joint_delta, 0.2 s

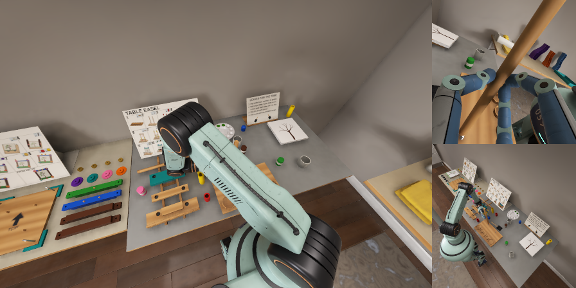R joints -33 58 103 -45 103 -100, 333 23 990, -22 -97 0, -97 22 1, 12, tips 0 -21 147, 7 6 144, -9 6 143. Torso joints 318. Base. Head -17 53. Camera 40 188 1562, 58 -18 -79, -30 -96 0

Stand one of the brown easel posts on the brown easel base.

R496511500505499503488t500518491i502489498m498490498 B500500500 E500500
